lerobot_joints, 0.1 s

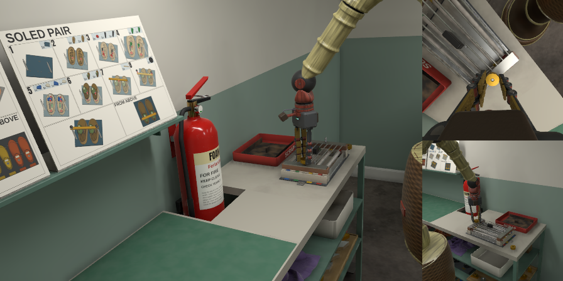R joints 16 6 43 96 0 35 133, 507 -139 86, 0 0 -100, -51 86 -1, 31. Torso joints 210. Base. Camera 462 1263 645, 25 -91 -32, -97 -23 -9
{"j1.pos": 16.4, "j2.pos": 5.9, "j3.pos": 42.9, "j4.pos": 95.9, "j5.pos": -0.1, "j6.pos": 34.7, "j7.pos": 132.8, "grip.pos": 24, "t1.pos": 210.5, "forward.pos": 0.0, "left.pos": 0.0, "turn_left.pos": 0.0}

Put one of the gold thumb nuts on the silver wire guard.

{"j1.pos": 16.4, "j2.pos": 5.8, "j3.pos": 43.0, "j4.pos": 96.1, "j5.pos": -0.2, "j6.pos": 34.2, "j7.pos": 161.3, "grip.pos": 34, "t1.pos": 210.5, "forward.pos": 0.2, "left.pos": 0.2, "turn_left.pos": 0.0}
